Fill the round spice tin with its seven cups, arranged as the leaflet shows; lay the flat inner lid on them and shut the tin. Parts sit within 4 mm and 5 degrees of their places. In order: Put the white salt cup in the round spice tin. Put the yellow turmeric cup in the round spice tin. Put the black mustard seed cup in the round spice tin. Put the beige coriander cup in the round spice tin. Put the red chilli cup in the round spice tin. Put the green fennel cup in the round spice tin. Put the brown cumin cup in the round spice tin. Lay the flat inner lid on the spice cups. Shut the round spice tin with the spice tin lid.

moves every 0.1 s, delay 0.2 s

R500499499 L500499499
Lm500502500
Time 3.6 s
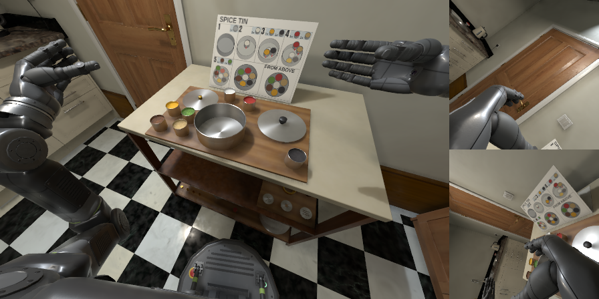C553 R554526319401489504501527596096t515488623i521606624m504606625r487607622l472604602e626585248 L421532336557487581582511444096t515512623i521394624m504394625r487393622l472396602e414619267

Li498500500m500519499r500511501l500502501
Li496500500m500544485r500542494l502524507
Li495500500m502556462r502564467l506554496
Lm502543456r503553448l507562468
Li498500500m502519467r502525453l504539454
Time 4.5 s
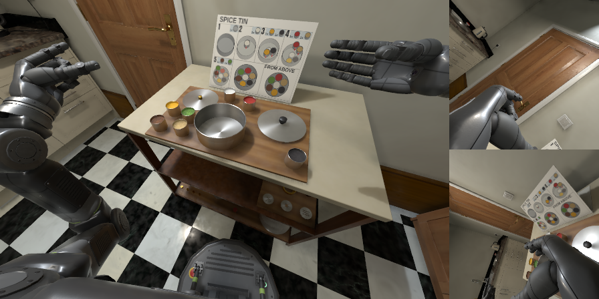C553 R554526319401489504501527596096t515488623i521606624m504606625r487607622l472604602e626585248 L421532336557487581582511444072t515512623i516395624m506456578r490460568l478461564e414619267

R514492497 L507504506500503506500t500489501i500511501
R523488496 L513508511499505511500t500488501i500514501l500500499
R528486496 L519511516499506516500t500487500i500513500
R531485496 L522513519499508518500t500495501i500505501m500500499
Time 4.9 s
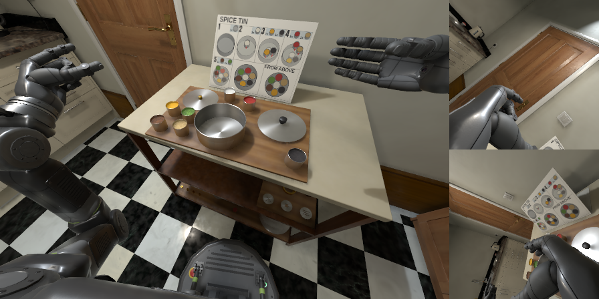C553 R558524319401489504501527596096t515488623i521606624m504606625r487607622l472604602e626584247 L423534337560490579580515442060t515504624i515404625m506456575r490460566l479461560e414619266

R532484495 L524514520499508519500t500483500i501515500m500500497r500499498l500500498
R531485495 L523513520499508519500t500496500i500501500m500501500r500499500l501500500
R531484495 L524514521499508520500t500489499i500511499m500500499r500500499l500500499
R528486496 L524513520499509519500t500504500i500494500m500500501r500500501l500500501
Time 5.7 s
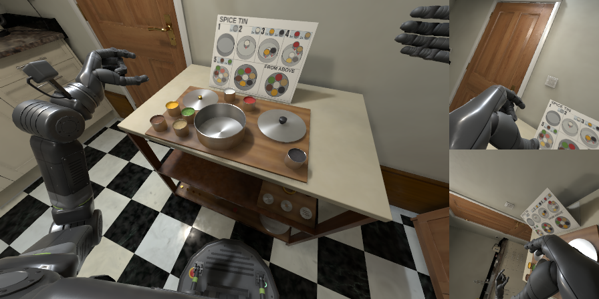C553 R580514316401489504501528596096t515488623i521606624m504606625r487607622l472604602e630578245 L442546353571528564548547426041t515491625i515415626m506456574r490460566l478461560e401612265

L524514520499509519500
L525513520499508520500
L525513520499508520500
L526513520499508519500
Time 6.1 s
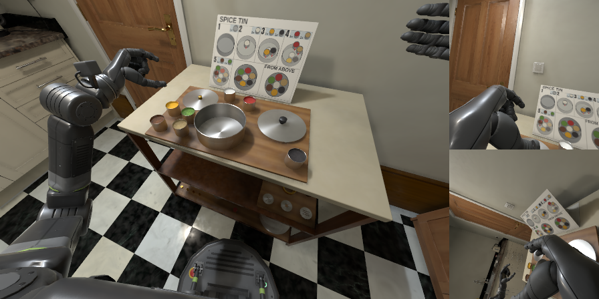C553 R581513316401489504501528596096t515488623i521606624m504606625r487607622l472604602e630577244 L452553361568548555526555421042t515492625i515414626m506456574r490460566l478461560e396604271

L526513520499509519500
L526513520499508519500
L525513519499508519500
L526513520499508520500
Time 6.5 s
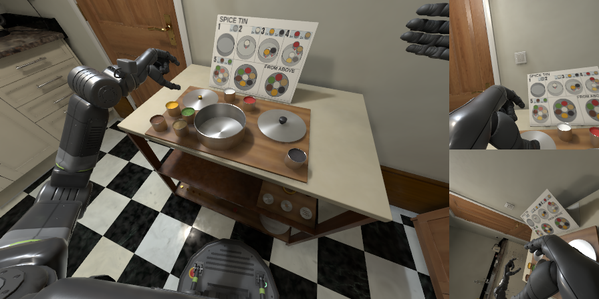C553 R581513316401489504501528596096t515488623i521606624m504606625r487607622l472604602e630577244 L462559369559566547502557418042t515492625i515414626m506456574r490460566l478461560e396596280

R500498499 L527513520499509520500
L527514520499509519500
L527514519499508519500
L526513519499508519500
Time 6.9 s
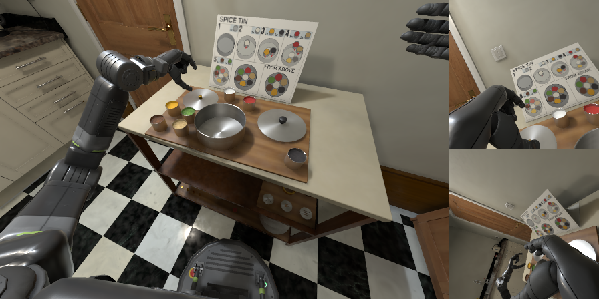C553 R581513316401489504501527596096t515488623i521606624m504606625r487607622l472604602e630577244 L473567378542582539474552418042t515492625i515414626m506456574r490460566l478461560e404587293

L527513519499508519500
L526514519499508519500
L527515519499508520500
L526515519499508520500
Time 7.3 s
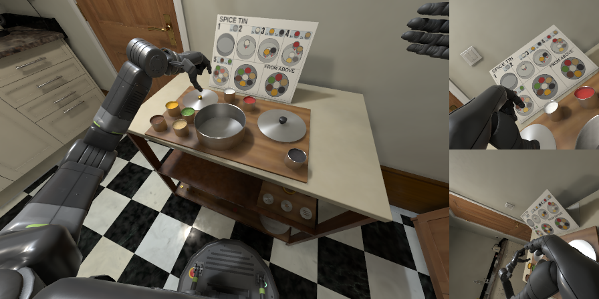C553 R581513316401489504501528596096t515488623i521606624m504606625r487607622l472604602e630577244 L483573386523592533453540421042t515492625i515414626m506456574r490460566l478461560e414580303

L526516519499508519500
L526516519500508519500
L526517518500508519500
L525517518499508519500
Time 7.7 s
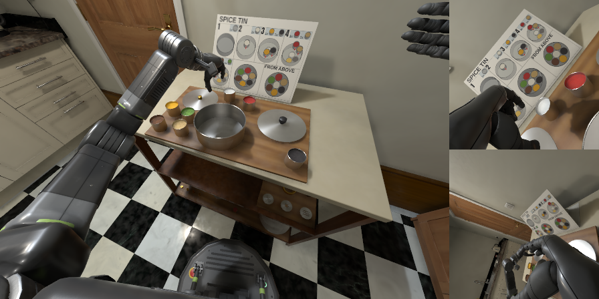C553 R581513316401489504501528596096t515488623i521606624m504606625r487607622l472604602e630577244 L492580394501595530435523427042t515492625i515414626m506456574r490460566l478461560e429571310

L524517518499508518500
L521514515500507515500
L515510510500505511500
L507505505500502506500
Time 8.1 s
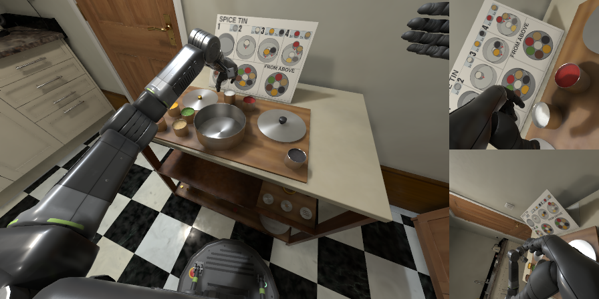C553 R581513316401489504501528596096t515488623i521606624m504606625r487607622l472604602e630577244 L501587401481594529424504435042t515492625i515414626m506456574r490460566l478461560e446563313

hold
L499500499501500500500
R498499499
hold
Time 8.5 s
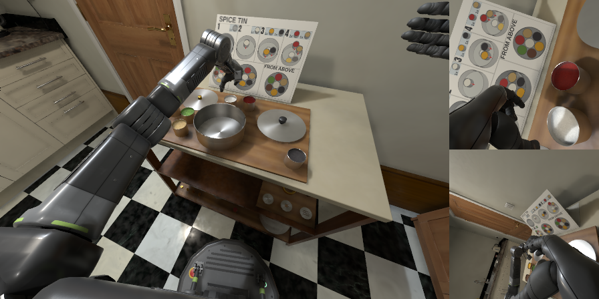C553 R581513316401489504501527596096t515488623i521606624m504606625r487607622l472604602e630577244 L503588403476593529423500436042t515492625i515414626m506456574r490460566l478461560e451561313

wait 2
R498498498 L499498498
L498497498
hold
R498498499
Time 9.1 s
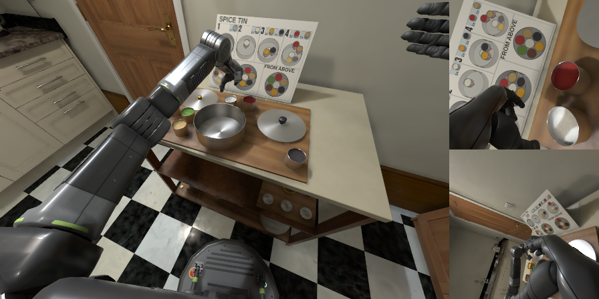C553 R581513316401489504501528596096t515488623i521606624m504606625r487607622l472604602e630577244 L503588403476592530423500436042t515492625i515414626m506456574r490460566l478461560e451561313

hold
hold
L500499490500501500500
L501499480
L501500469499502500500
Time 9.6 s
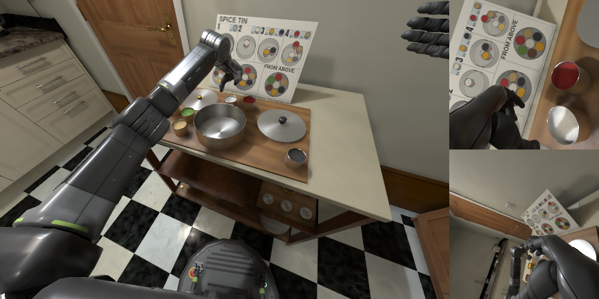C553 R581513316401489504501527596096t515488623i521606624m504606625r487607622l472604602e630577244 L503588403476592530423500436042t515492625i515414626m506456574r490460566l478461560e451561313

L501500465499502499500
L501501468499502499500
L501500477499502500500
L501499488
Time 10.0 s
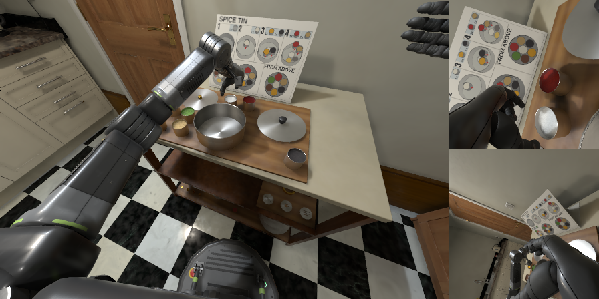C553 R581513316401489504501527596096t515488623i521606624m504606625r487607622l472604602e630577244 L504588393477593530421500438043t515492625i515414626m506456574r490460566l478461560e443567313

hold
hold
hold
hold
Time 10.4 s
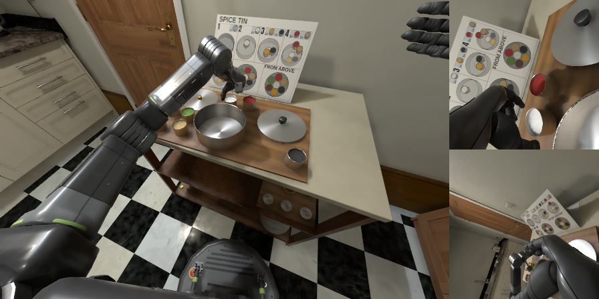C553 R581513316401489504501527596096t515488623i521606624m504606625r487607622l472604602e630577244 L505589387477593530420500440043t515492625i515414626m506456574r490460566l478461560e440569312

hold
L498505499
L498511500t500499500i500502500
L498514500i500503500
L499511500t500494500i500507500m500500498r500500498l501500498
L499507499t500497500i500504500m501500500r500501500l501500500
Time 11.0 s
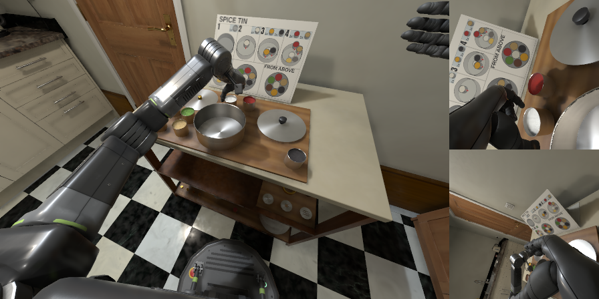C553 R581513316401489504501527596096t515488623i521606624m504606625r487607622l472604602e630577244 L505592387477593529420500440042t515492625i515415626m506456574r490460566l478461560e440571312

L499503499i500505500m500500501
L498500499t500498500i500505500m500500501r500500501l500500501
hold
Lt500497500i500499500
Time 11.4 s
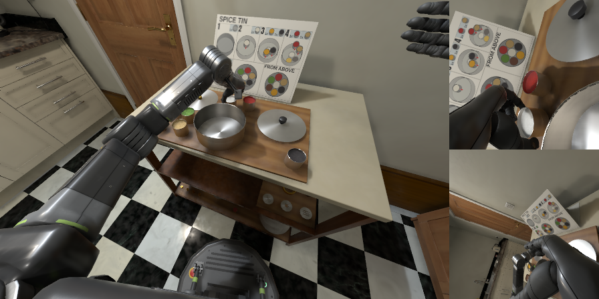C553 R581513316401489504501527596096t515488623i521606624m504606625r487607622l472604602e630577244 L505594387477593529420500440035t515489625i515420626m506456574r490460566l479461559e439572311

Lt500499500i500502500
Lt500495499i500507499m500500499r500500499l500500499
Lt501491499i501512499m500500497r500500497l501500497
Lt500489498i501512498
L499493499t500487498i501513498m500500497r500500497
L499483499m500500497r500500497l501500497
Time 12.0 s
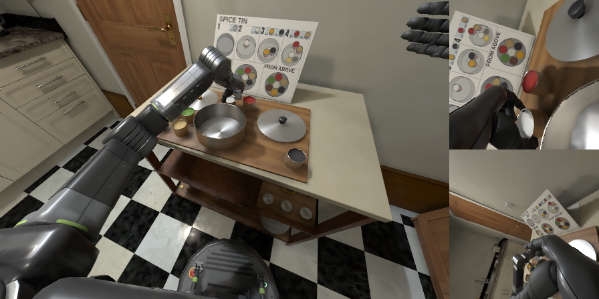C553 R581513316401489504501528596096t515488623i521606624m504606625r487607622l472604602e630577244 L504595387477593529420500440032t515487624i515424625m506456572r490460564l479461557e439572311

L500469499m500500497e502481504
R499498498 L500458499m500500497r500500497
L498452494500501500500t501488499m500500497r500500497l500500498
L495454484500502499500
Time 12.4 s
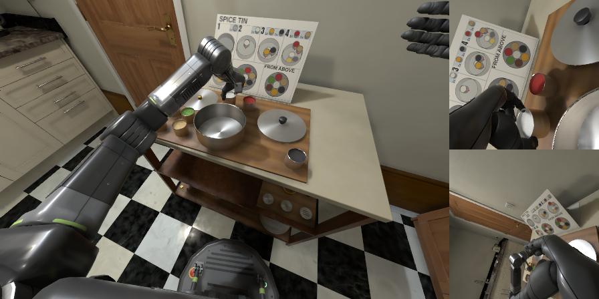C553 R581513316401489504501528596096t515488623i521606624m504606625r487607622l472604602e630577244 L505587387477593530420500440032t515487624i515424625m506456569r490460561l479461555e440569312

L491467471500505500500m500500497r500499497l500499498
L487484459500508500500
L485498451500510500500t500487499m500500497l500499499
L485504448499510500500
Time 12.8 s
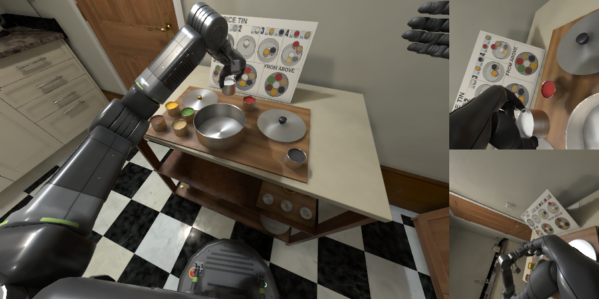C553 R581513316401489504501527596096t515488623i521606624m504606625r487607622l472604602e630577244 L502571378479593531417500445032t515487624i515424625m506456565r490460558l479460552e434563313

L486505447499510500500m500499498r499499499l500499499
L486504449499510500500e471512490
L488504456499508500500e475509490
L490503468499506500500r500498499l500499499
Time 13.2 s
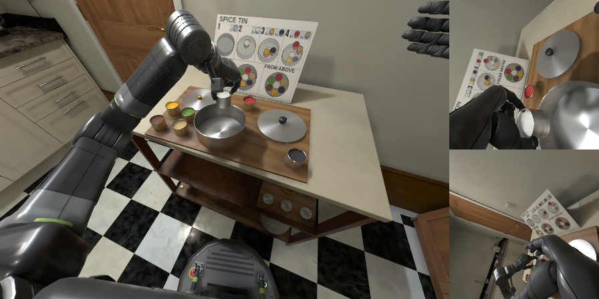C553 R581513316401489504501527596096t515488623i521606624m504606625r487607622l472604602e630577244 L498573360484593534411501455032t515487624i515424625m506456563r490459557l479459552e425568310

L494502480499504500500
hold
L499499497
hold
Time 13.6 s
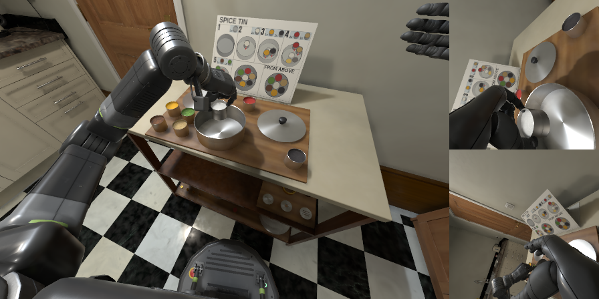C553 R581513316401489504501527596096t515488623i521606624m504606625r487607622l472604602e630577244 L495575349486593535407500462032t515487624i515424625m506455562r490457556l478458551e417572307

hold
L500508499
L500518499
L500527499
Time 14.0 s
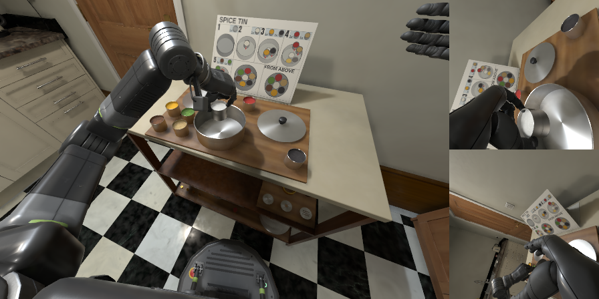C553 R581513316401489504501527596096t515488623i521606624m504606625r487607622l472604602e630577244 L495575349486593534407500462032t515487624i515424625m506455562r490457556l478458550e417572306

L499527499
L499528499
L499526499
L499523499
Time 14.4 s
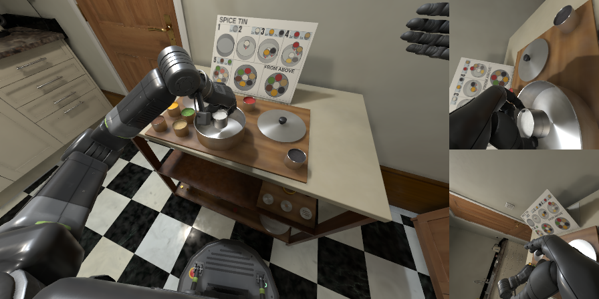C553 R581513316401489504501528596096t515488623i521606624m504606625r487607622l472604602e630577244 L496585349486593534407500462032t515487624i515424625m506455562r490457556l478458550e416577304

L499516499
L499508499
hold
hold
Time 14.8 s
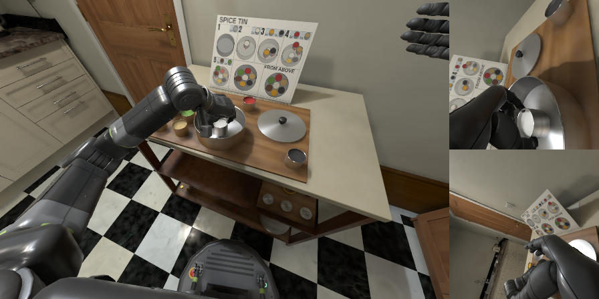C553 R581513316401489504501527596096t515488623i521606624m504606625r487607622l472604602e630577244 L496593349486593534407500462032t515487624i515424625m506455562r490457556l478458550e414582302

hold
hold
hold
L498499500
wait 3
Lt500494499i501506499
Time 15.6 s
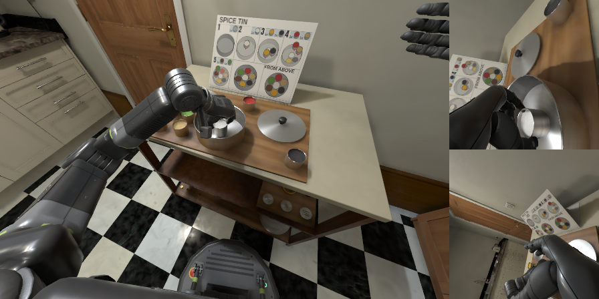C553 R581513316401489504501528596096t515488623i521606624m504606625r487607622l472604602e630577244 L495594349486593534407500462032t515487624i515424625m506455562r490457556l478458550e414582301

L499500499t500501500i500501500
Li500499500
Lt500501500i500498500
Lt500501500i500498500
Lt500502500i500497500
Lt500503500
L499492499t500502500i500496500m500500502r500501501l500501501
L499481499t500499500m500501506r500501502l501503503
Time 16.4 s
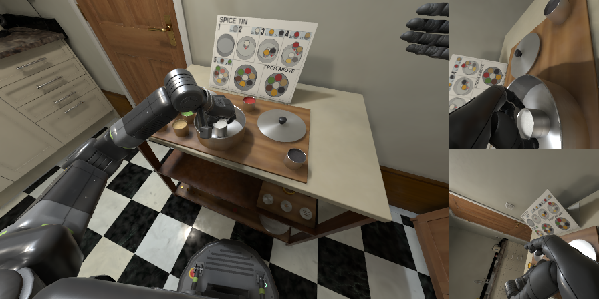C553 R581513316401489504501528596096t515488623i521606624m504606625r487607622l472604602e630577244 L495594349486593534407500462037t515490624i515421625m506455562r490457556l478458550e414582301

L499467500m500502507r500502506l500501504
L499458500m500501508r500501504l501502504
L489460505499500500500t500503500i500496500m500500506r500503504l500501505
L473472514497501499500t500503500r500502503
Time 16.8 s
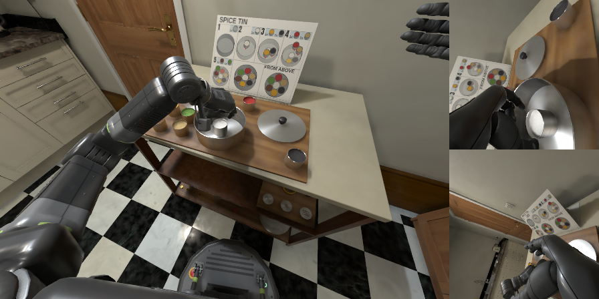C553 R581513316401489504501527596096t515488623i521606624m504606625r487607622l472604602e630577244 L495586349486593534407500462038t515490624i515418625m506457569r490459560l478460554e415579303

R498499499 L457488523496501498500m500500502r500501503l500500503
L450497528495502498500m500500501r500500502l501500502
L448503529495502498500
L449504529495502498500r500499502
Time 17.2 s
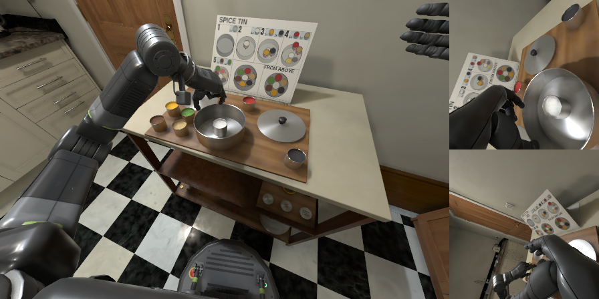C553 R581513316401489504501527596096t515488623i521606624m504606625r487607622l472604602e630577244 L482577357488595530407500464042t515492624i515414625m506457574r490461564l478461558e409573303

L449507529495501498500
L449510529495501498500
L450515528495501498500
L452519526495502498500
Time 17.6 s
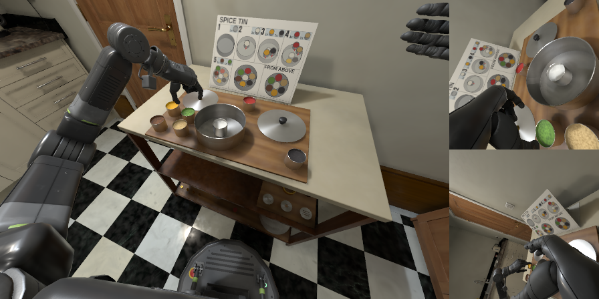C553 R581513316401489504501527596096t515488623i521606624m504606625r487607622l472604602e630577244 L462580368492597523406500466043t515493624i515414625m506457574r490460566l479461559e403572299

L459520522496502499500
L470517516497501499500
L483510509
L492504504499500500500
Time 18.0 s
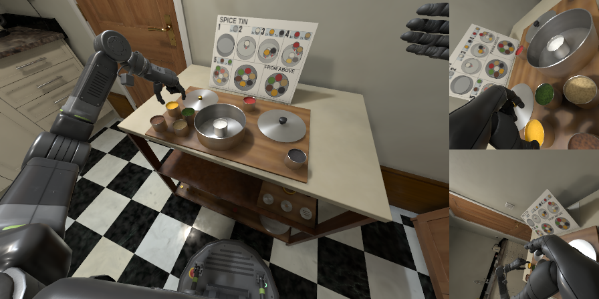C553 R581513316401489504501528596096t515488623i521606624m504606625r487607622l472604602e630577244 L446587377495598517405501468043t515493624i515414625m506457574r490460566l479461559e402572298

L498500500
hold
hold
hold
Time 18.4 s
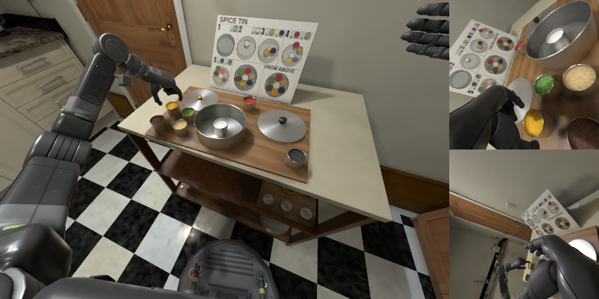C553 R581513316401489504501527596096t515488623i521606624m504606625r487607622l472604602e630577244 L444589378495599516405500468043t515493624i515414625m506457574r490460566l479461559e402572299

hold
L499505500
L500511500t500498500i500502500
L500514499t501496500i501504500
L500511499t500498500i500502500
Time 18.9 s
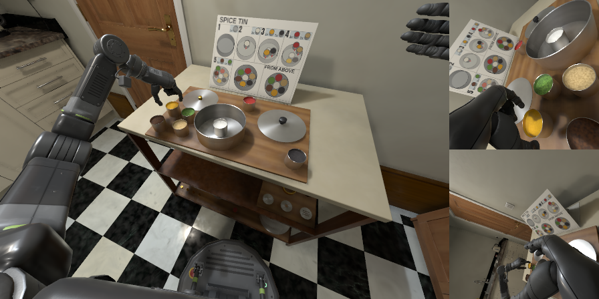C553 R581513316401489504501527596096t515488623i521606624m504606625r487607622l472604602e630577244 L444590378495599516405500468043t515493624i515414625m506457574r490460566l479461559e402572299

L499507499t500496500i500505500
L499503499t500496500i500505500
hold
Lt500496500i500505500
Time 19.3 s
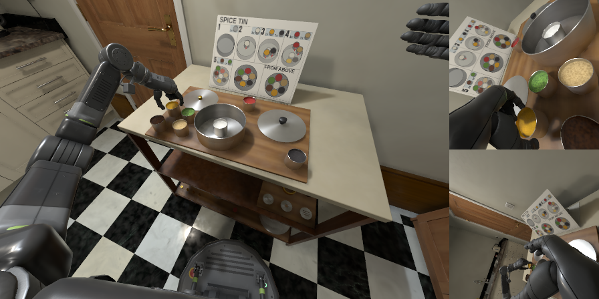C553 R581513316401489504501528596096t515488623i521606624m504606625r487607622l472604602e630577244 L444595378495599516405500468035t515488624i515419625m506457574r490460566l479461559e402575298

Lt500496500i500501500
Lt501500500i500501500
Lt501496500i501505500m500500499r500500499
Lt500492499i501510499m500500497r500500497l500499498
Lt500489499i501512499l501500497
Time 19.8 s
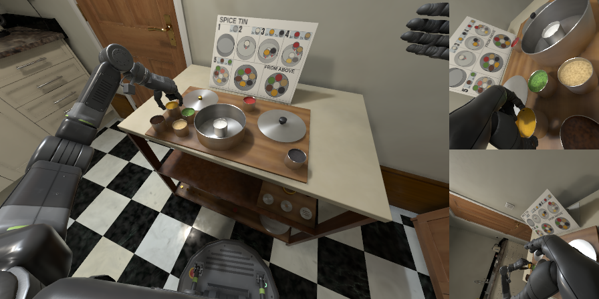C553 R581513316401489504501527596096t515488623i521606624m504606625r487607622l472604602e630577244 L444595378495599516405500468033t515487624i515421625m506457574r490460566l479461559e402575297

Lm500500497r500500497
Lt500487498i501513498m500500497r500500497l501499497
L500500499i501512498m500500497r500500497l500500498
Lm500500497r500500497l500500498
Lt501488499m500500497r500500497l500500498
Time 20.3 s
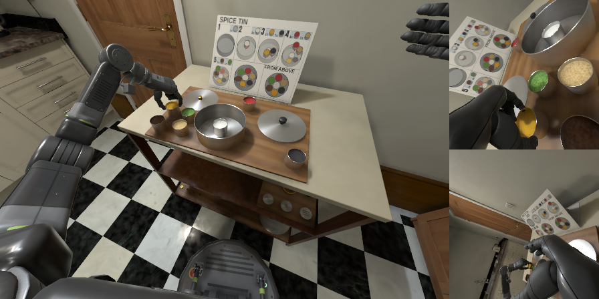C553 R581513316401489504501528596096t515488623i521606624m504606625r487607622l472604602e630577244 L444595378495599516405500468031t515486624i515423626m506456569r490460561l479461555e402575298

hold
Lm500500497r500499498l500499498
hold
L500493499
L500480499m500499498r499499499l500499499
L500463499
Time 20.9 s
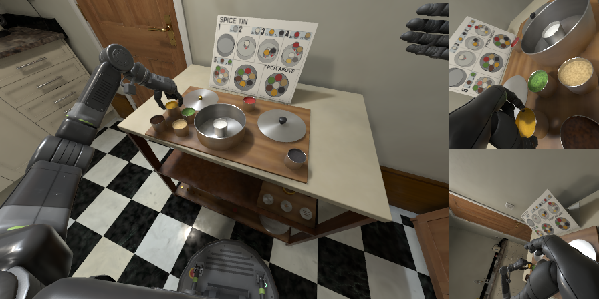C553 R581513316401489504501528596096t515488623i521606624m504606625r487607622l472604602e630577244 L444595378495599516405500468031t515486624i515424625m506456564r491459558l479460552e402575298

L500448499
L507448492500503500500t501487498r500499499l500499499
L519458480500508500500e503482506
L531477468500513500500
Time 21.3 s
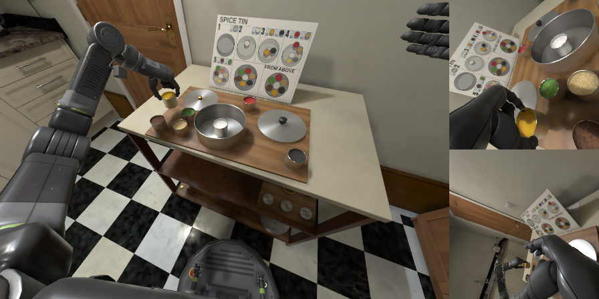C553 R581513316401489504501527596096t515488623i521606624m504606625r487607622l472604602e630577244 L445580378495599516405500468032t515486624i515424625m506455563r490459557l478459551e403569300

L538491461500516500500
L542500458500517500500
L545503457500518500500
L544502456500518500500
